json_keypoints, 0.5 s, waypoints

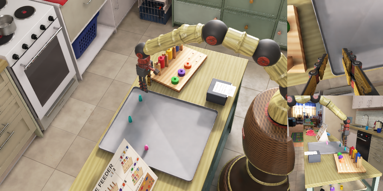R 722 -256 95, -1 0 -100, 52 85 -1, 38. Base. Camera 557 1012 1580, 9 -63 -77, -100 -6 -7
{"arm": {"points": [722.5, -256.0, 215.1, 706.4, -281.3, 95.3, 737.1, -231.5, 95.0]}, "base": [0.0, 0.0, 0.000]}

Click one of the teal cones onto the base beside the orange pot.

{"arm": {"points": [762.5, -223.8, 199.6, 747.5, -248.8, 79.6, 778.1, -199.0, 79.6]}, "base": [-0.1, -0.2, 0.000]}
